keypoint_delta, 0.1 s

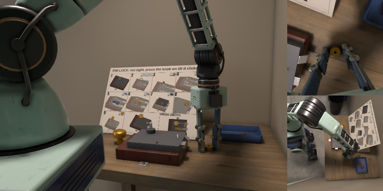R 193 280 699, 0 100 0, 97 0 26, 37. Base. Camera 304, -1 16 99, 100 5 0

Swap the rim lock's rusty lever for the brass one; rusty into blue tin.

R500500500523500506477500494 B500500500
